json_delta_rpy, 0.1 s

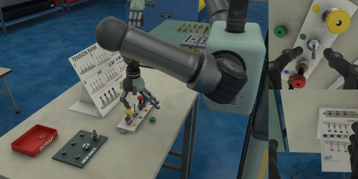R 528 -400 304, 0 0 -100, 0 100 0, 126, tips 0 -75 145, 23 74 147, 0 74 147, -23 74 147. L 418 14 64, -3 -1 -100, 96 28 -3, 36, tips 0 28 145, 23 -99 132, 0 -26 147, -23 -98 133. Base. Camera 89 1028 701, 27 -84 -46, -95 -30 -1

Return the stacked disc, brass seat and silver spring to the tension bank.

{"left": {"position": {"x": 1.3, "y": 3.1, "z": 14.6}, "index": {"index_x": 0.0, "index_y": -0.7, "index_z": -1.4}}}
